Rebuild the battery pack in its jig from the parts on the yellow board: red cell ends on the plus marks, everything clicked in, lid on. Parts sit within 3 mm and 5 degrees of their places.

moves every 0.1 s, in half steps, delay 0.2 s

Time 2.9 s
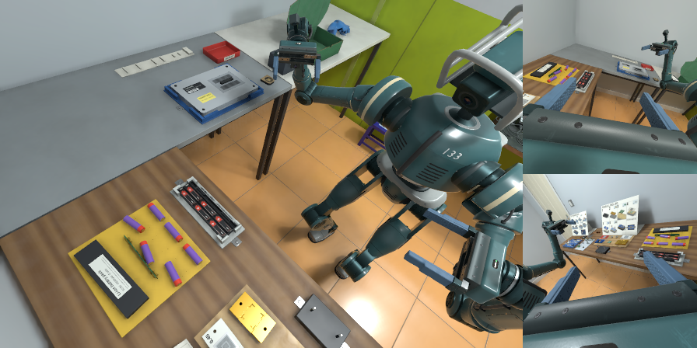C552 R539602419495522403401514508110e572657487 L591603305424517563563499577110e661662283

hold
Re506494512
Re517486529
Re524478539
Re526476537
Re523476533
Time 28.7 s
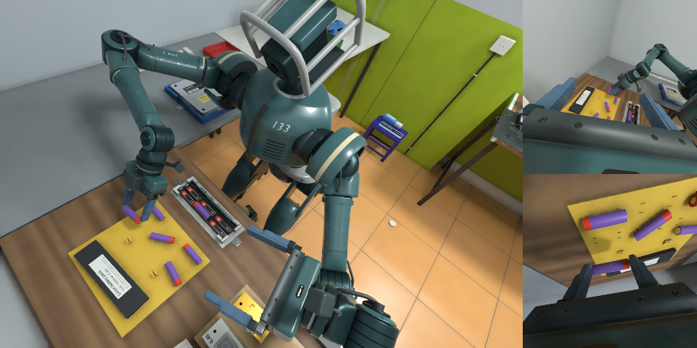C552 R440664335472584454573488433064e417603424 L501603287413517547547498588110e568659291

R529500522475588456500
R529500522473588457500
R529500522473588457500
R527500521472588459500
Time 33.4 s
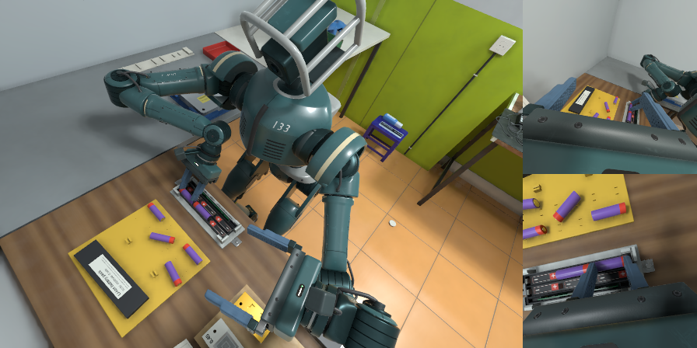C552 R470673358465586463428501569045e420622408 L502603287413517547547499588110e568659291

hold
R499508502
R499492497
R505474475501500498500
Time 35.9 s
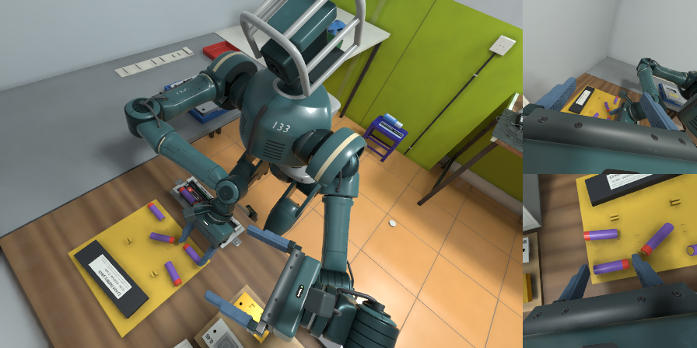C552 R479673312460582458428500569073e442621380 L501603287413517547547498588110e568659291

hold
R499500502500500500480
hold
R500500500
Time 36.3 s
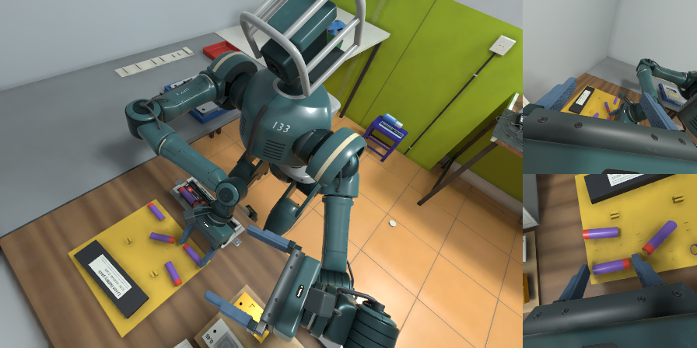C552 R480674312460582458428500569072e442622380 L501603287413517547547498588110e568659291

hold
hold
hold
R500490500
R501476503
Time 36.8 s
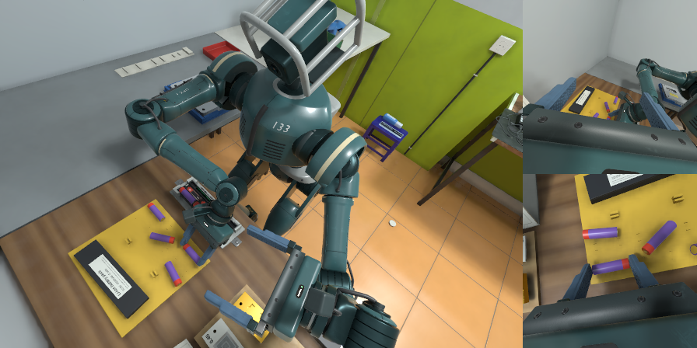C552 R480674312460582458428500569064e442622380 L501603287413517547547498588110e568659291

R508462513501500498500
R520458528502500497500
R535472551505500496500
R546490568506500495500
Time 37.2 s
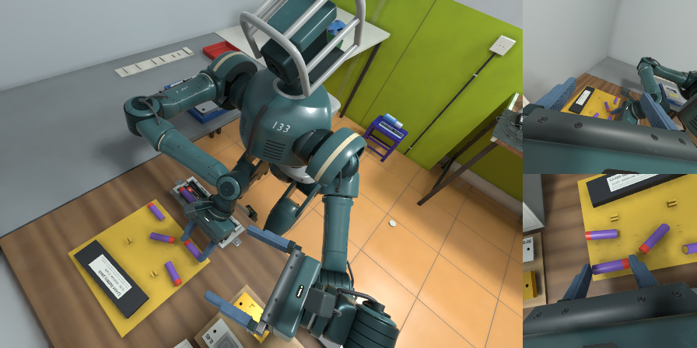C552 R481669314461582459428500569064e441620380 L501603286413517547547498588110e568659291

R548500572507500493500e504490498
R542502565507500493500e506470499
R532502549506500495500e508464498
R520502531e508472498
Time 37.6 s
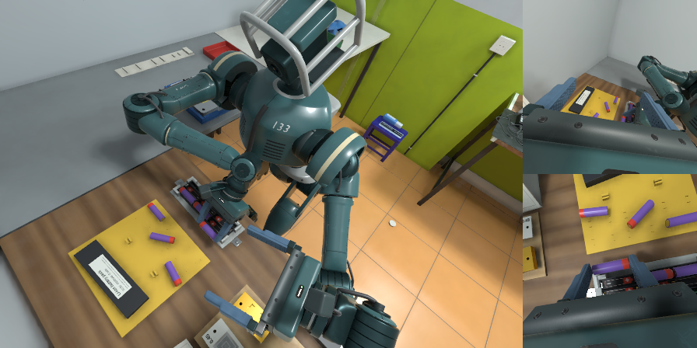C552 R490666327465585462428501569064e441617381 L501603286413517547547498588110e568659291

R510500514503500499500
hold
hold
hold
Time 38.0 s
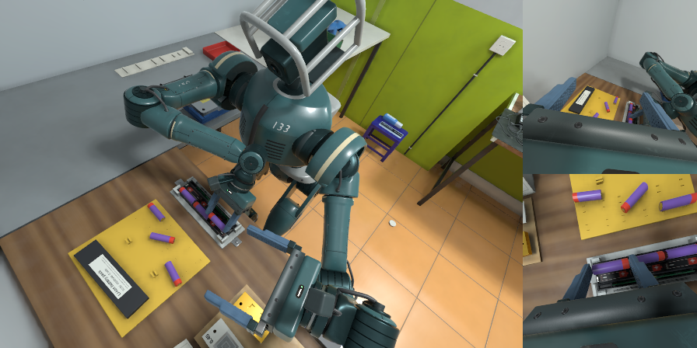C552 R494666333466587464428500569064e443612380 L501603287413517547547498588110e568659291

R498514499
R499526497
R499528497
R500522500
R500514500
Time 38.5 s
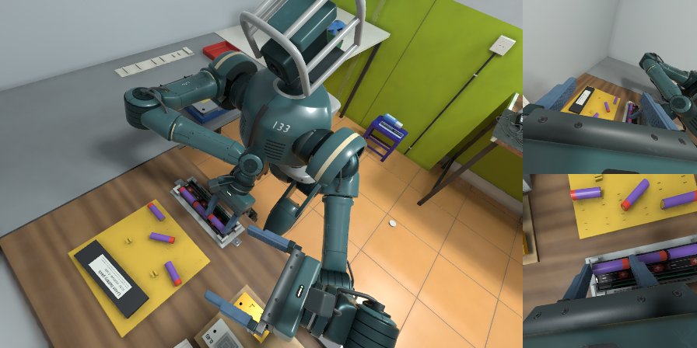C552 R494669333466587464428500569064e443613380 L501603287413517547547498588110e568659291

R500506500500500500510
R500502500500500500506
hold
hold
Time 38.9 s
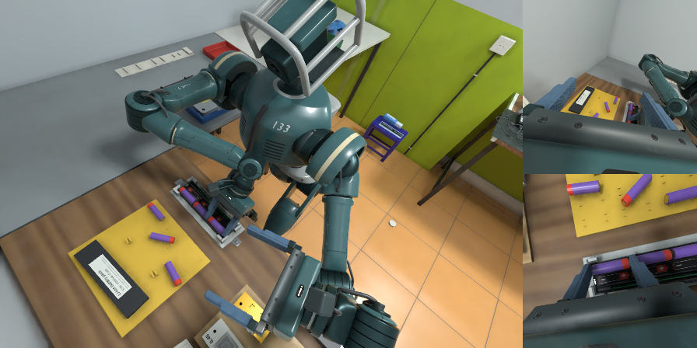C552 R494672333466587464428500569066e443615380 L501603287413517547547498588110e568659291

hold
hold
R502492501
R504486505500500500476
R504486505
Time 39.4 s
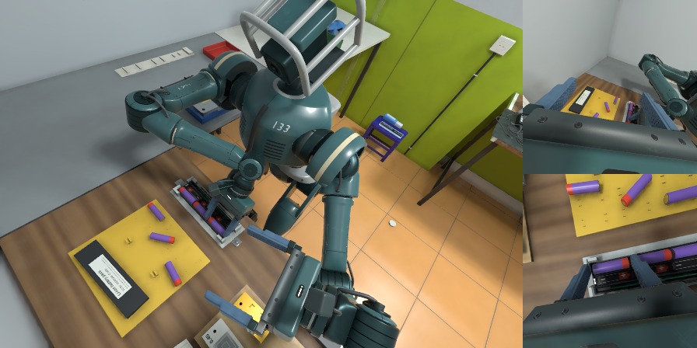C552 R494672333466587464428500569070e443615380 L501603287413517547547498588110e568659291

hold
hold
hold
hold
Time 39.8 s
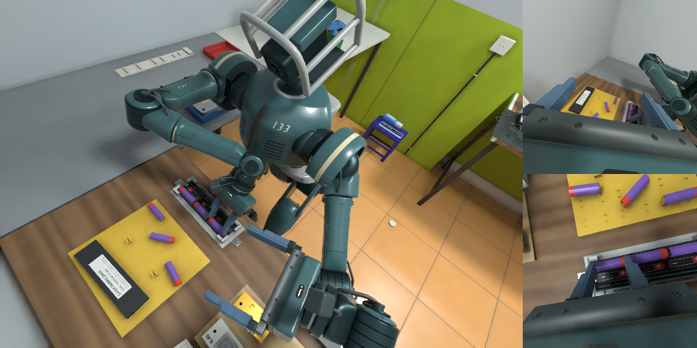C552 R494670334466587464428500569046e443614380 L501603287413517547547498588110e568659291

R501502498
R501512498
R500522500
R499524502
R497520501
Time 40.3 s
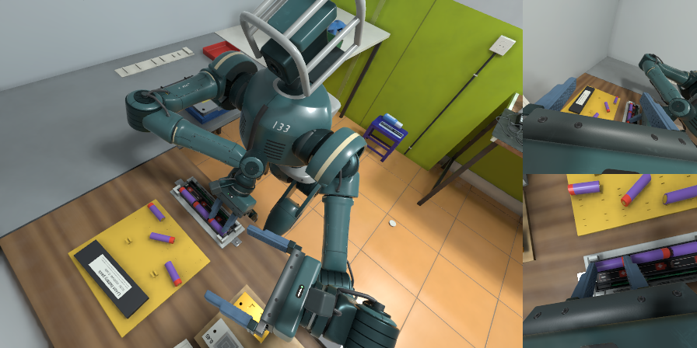C552 R495672333466587465428500569046e443614379 L501603287413517547547498588110e568659291

R497520501
R497522501
R497524501504500498500
hold
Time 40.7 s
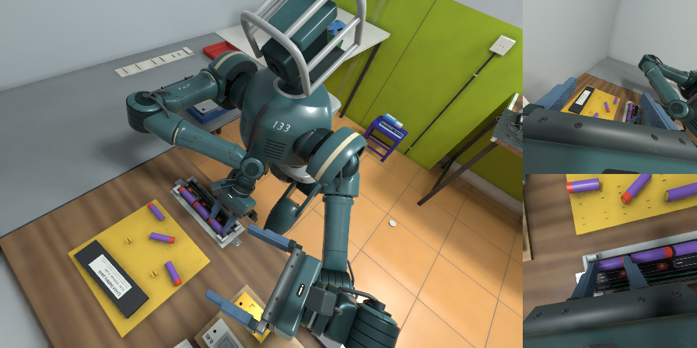C552 R495673334465586463428500569045e444615379 L502603287413517547547499588110e568659291

hold
R497508501
R492492502
R469474506500500500500
R444460510497500501527
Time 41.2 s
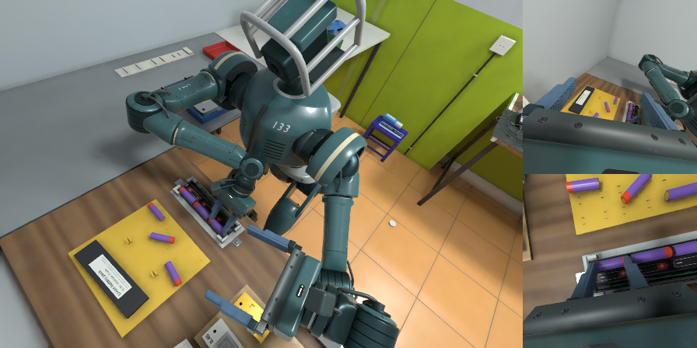C552 R495673334466587464428500569046e443615379 L501603287413517547547498588110e568659291

R418472517499500502500
R400492519499500502500
R392502520498500503500
R392502520498500503500
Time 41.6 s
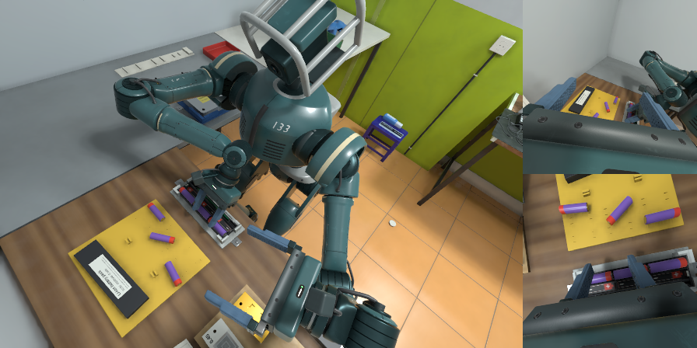C552 R481667336465586463427500569063e435612387 L501603286413517547547498588110e568659291

R396502521498500503500e448496590
R404502519
R428500513499500502500
R453500509499500502500
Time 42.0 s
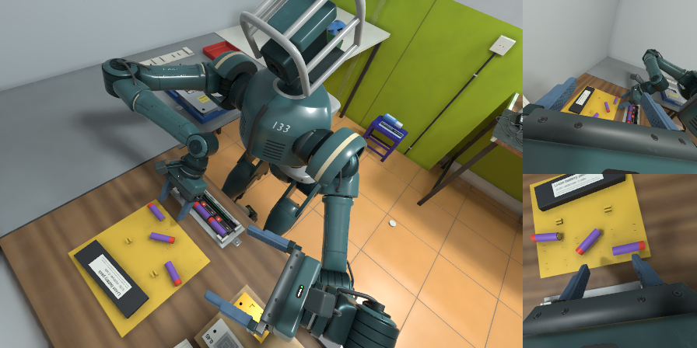C552 R459667341464585462427500569073e421612407 L501603287413517547547498588110e568659291

R478500504
R492500502
hold
hold
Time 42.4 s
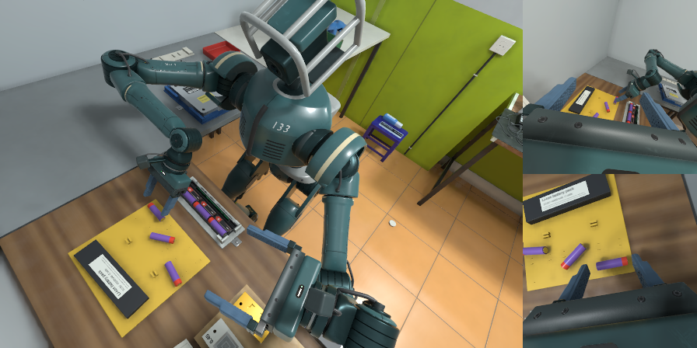C552 R450667343463584461427500569073e417613417 L501603287413517547547498588110e568659291

R496516495
R493530493
R495534494
R498530496
R501518498
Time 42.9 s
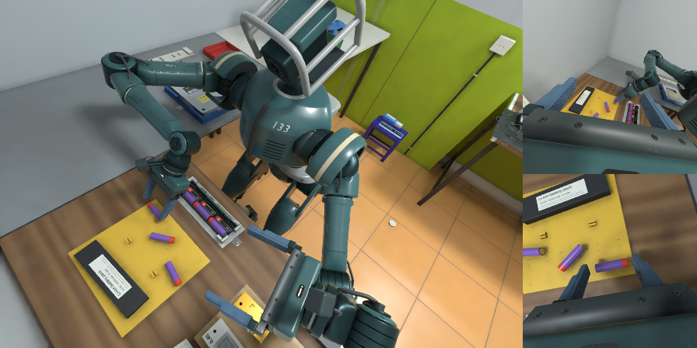C552 R449670342463584461427500569073e417615417 L501603287413517547547498588110e568659291

R500506500
hold
R499502502500502500480
hold
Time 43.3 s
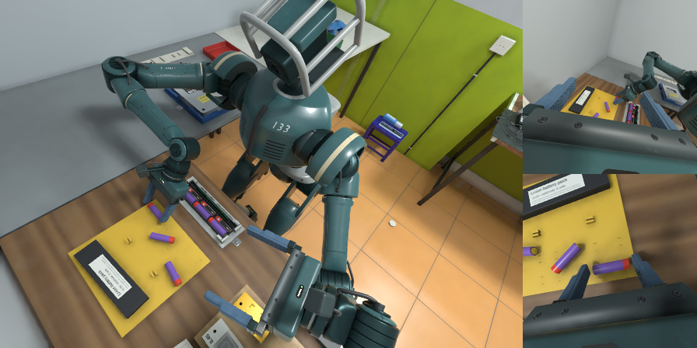C552 R449674342463584461427500569073e417617416 L501603287413517547547498588110e568659291

R500500500
hold
hold
hold
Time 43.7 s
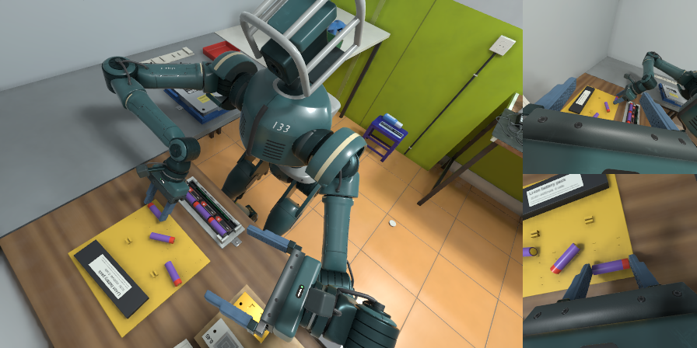C552 R449675342463584461428500569064e417617416 L501603287413517547547498588110e568659291

R500486500
R503472502
R519462515501500498500
R537460530e504470498
R558474547504500498500e509472487
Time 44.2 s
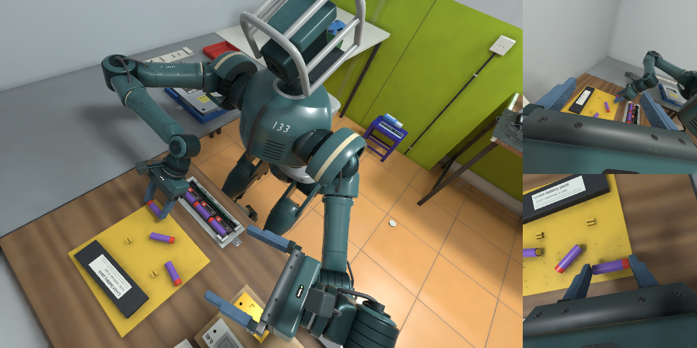C552 R449671342463584461428500569064e417616416 L501603287413517547547498588110e568659291

R571492559
R575502561504500498500
R570502558505500496500
R553502543
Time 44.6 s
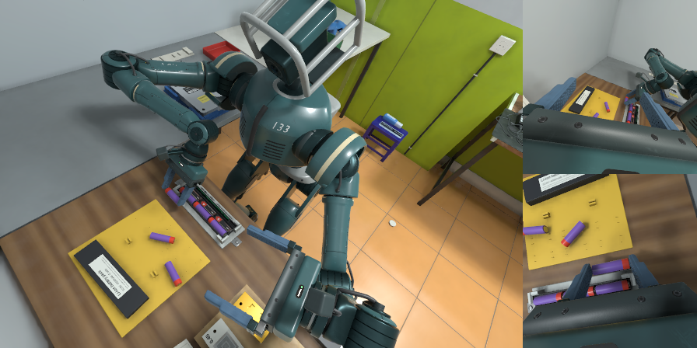C552 R462667352464586463428500569064e418611414 L501603286413517547547498588110e568659291

R532502527
R516500511
hold
hold
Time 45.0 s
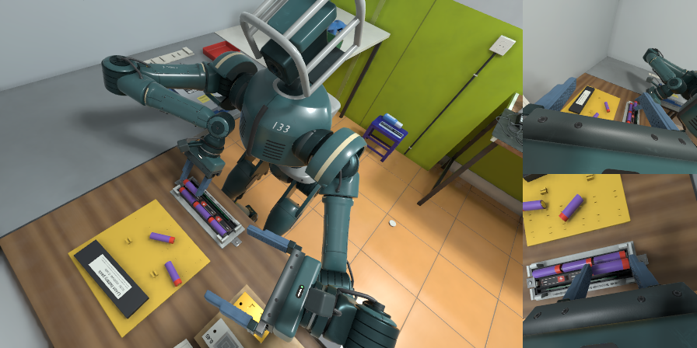C552 R472667360465587465428500569064e421611407 L501603287413517547547498588110e568659291

hold
R499510502501498498500
R501520503
R502524501
R503524499
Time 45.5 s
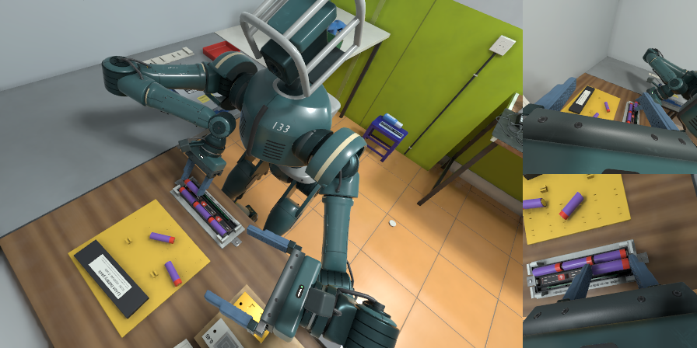C552 R472667360466587465428500569064e421611407 L501603286413517547547498588110e568659291

R500522500
R500518500
R499516502
R501516503
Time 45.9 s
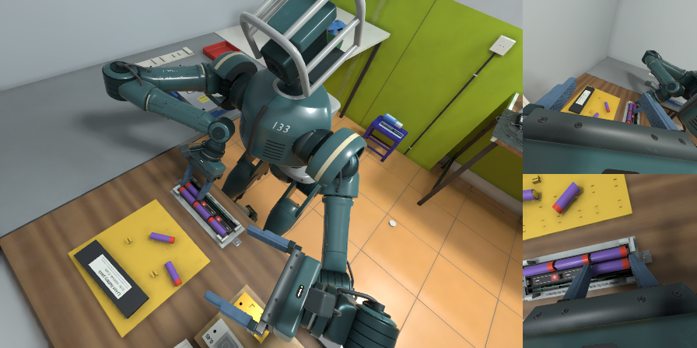C552 R473672361467587465427500569064e421615406 L501603287413517547547498588110e568659291

R499520504
R499524504e498506499
hold
hold
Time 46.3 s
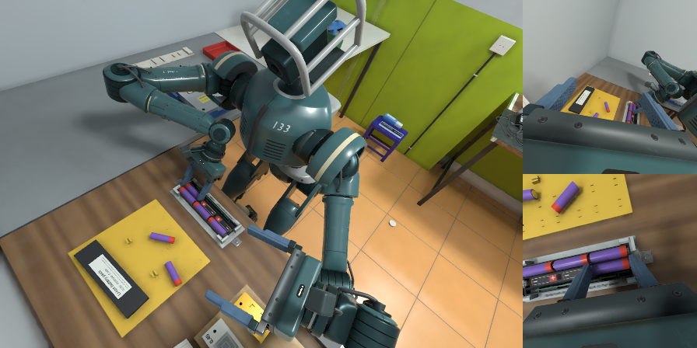C552 R473673361466586463427500569064e421615406 L502603287413517547547499588110e568659291

hold
hold
R499512502
R500504500506498499510
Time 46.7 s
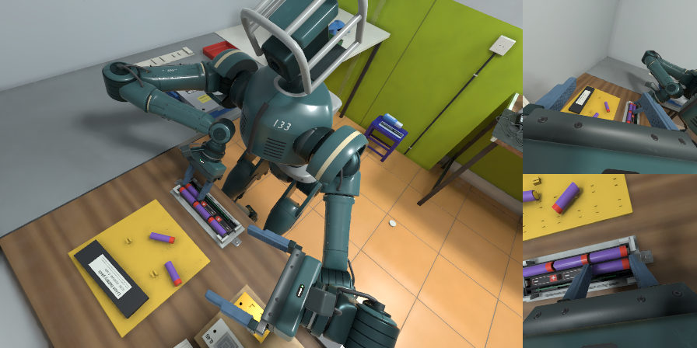C552 R473673361466586462427501569064e421615406 L502603287413517547547499588110e568659292

R500502500506500499507
R500502500503500499500
hold
R502496501
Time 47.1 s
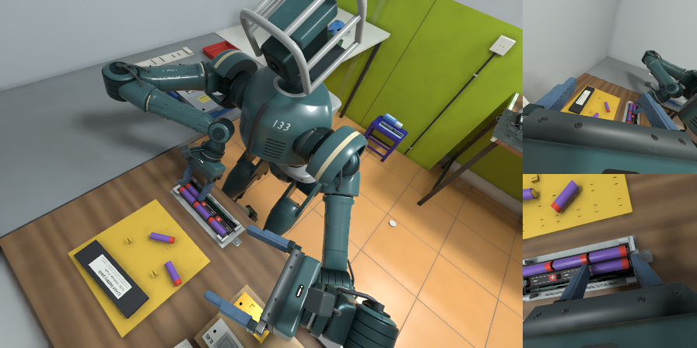C552 R473673361467587464427501569071e421615406 L501603287413517547547498588110e568659292

R503488502
R504480505
R502484504
hold
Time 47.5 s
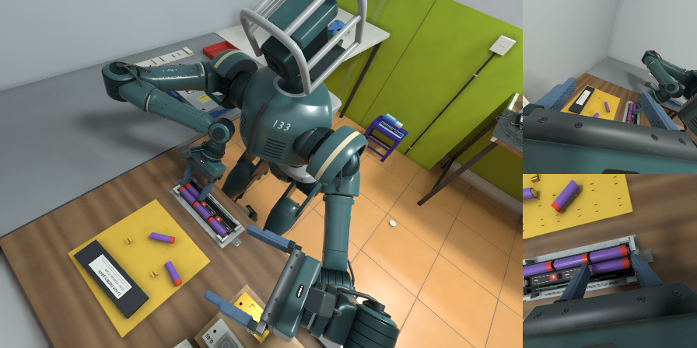C552 R473672361467587464427500569071e421614406 L501603286413517547547498588110e568659292

R500500500
R500500500500502500475
hold
hold
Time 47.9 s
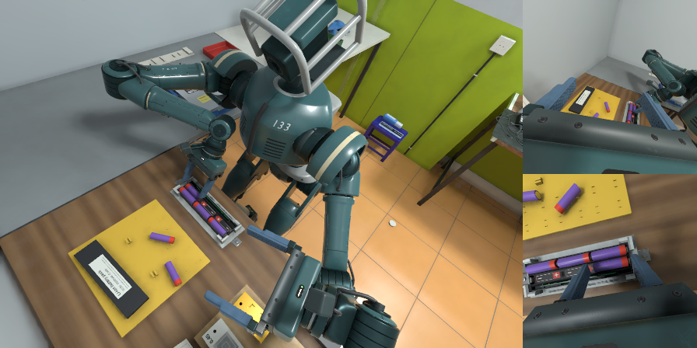C552 R473670361467587464427500569071e421613406 L501603287413517547547498588110e568659292

hold
hold
hold
R500502500
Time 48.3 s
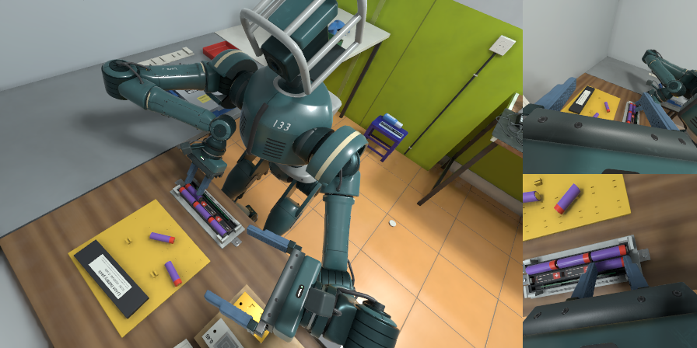C552 R473670361466587465428500569046e421613406 L501603287413517547547498588110e568659292

R500510500
R500518500
R499522502
R499520502
R499520502
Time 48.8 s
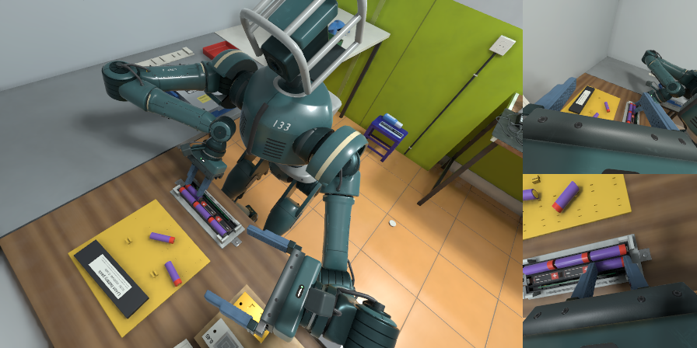C552 R473672361466587465428500569046e421614406 L501603287413517547547498588110e568659292

R499522502
R499524502
hold
hold
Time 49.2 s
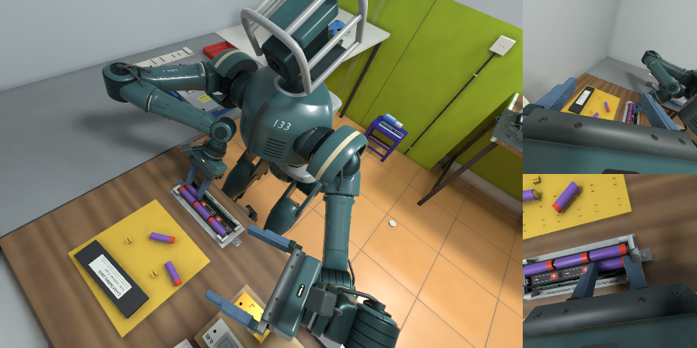C552 R473672361466586463428501569045e421615405 L502603287413517547547499588110e568659292

R499510502504500498500
R497494501503498499527
R498466496505492503500
R500442486509480508500
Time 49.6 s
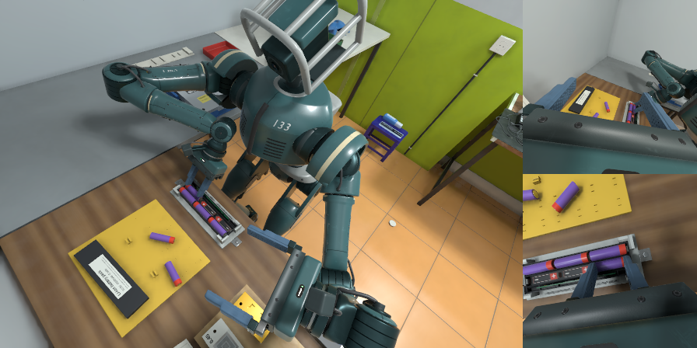C552 R473672362466587463428500569046e422615405 L501603287413517547547498588110e568659292

R502454465521454522500e515448489
R501480445531428533500e527454475
R504494435536416539500
R504498435538414540500
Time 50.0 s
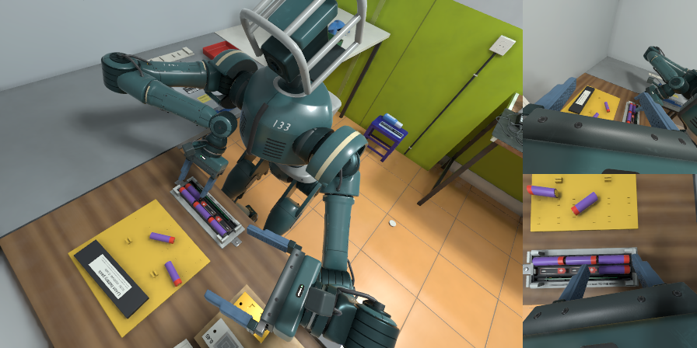C552 R473664356465587464414485549072e423607405 L501603287413517547547498588110e568659292

R504500435538412540500
R501500435538412540500
R501500435539414539500
R504500435541414540500
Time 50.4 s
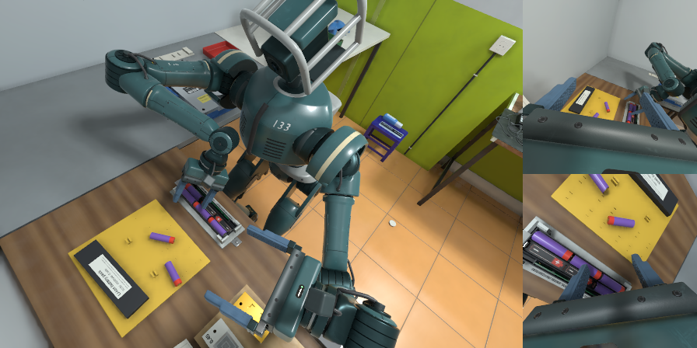C552 R473664342462586465413454482072e429601398 L501603287413517547547498588110e568659292

R504500435541412540500
R503500436542412538500
R501500435542414538500
R502500433542414538500
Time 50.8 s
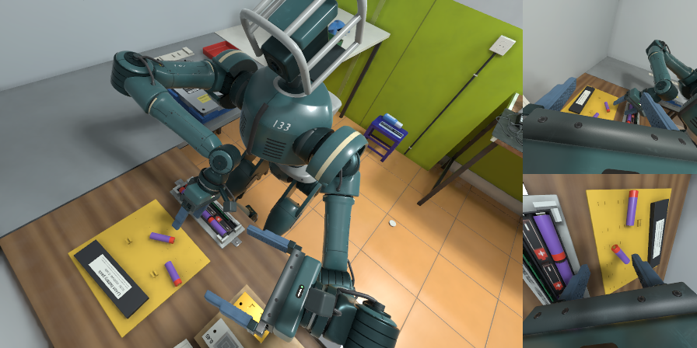C552 R474664328460585466458450424072e436597391 L501603287413517547547498588110e568659292

R504500435543414537500
R504502435543416537500
R502512433539424534500
R503524436534436528500
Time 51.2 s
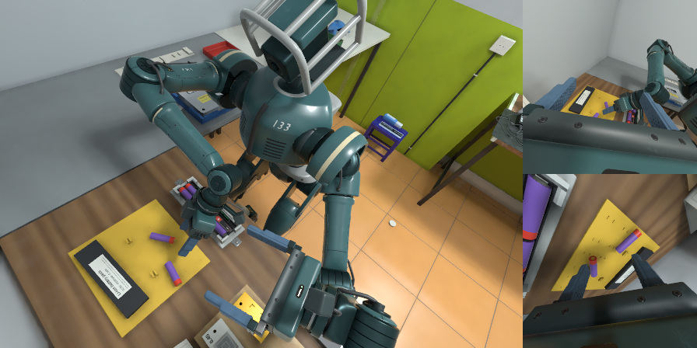C552 R474664314458584467524475406072e444595384 L501603287413517547547498588110e568659292

R502530455520460516500
R501528474
R500516490
hold
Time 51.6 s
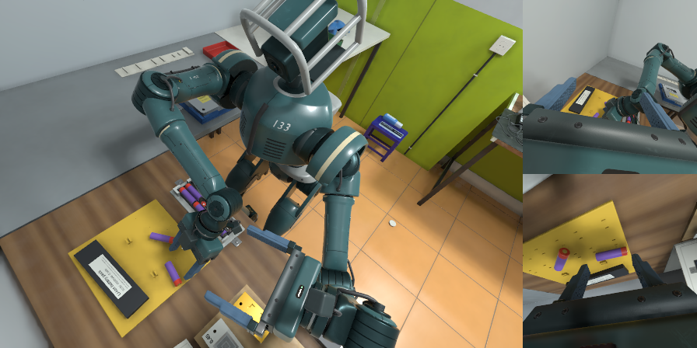C552 R474668303456584468560500420072e452599377 L501603286413517547547498588110e568659292

hold
hold
R497506498
R493514495
R490524493
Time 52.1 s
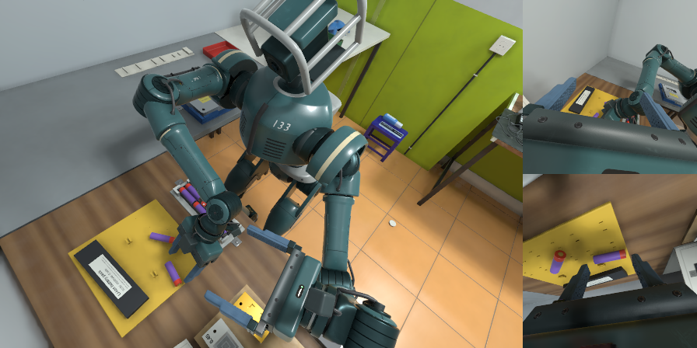C552 R474670302457584467560500420072e453600376 L501603287413517547547498588110e568659292

R490528493
R495526497
R498520499
R500510500
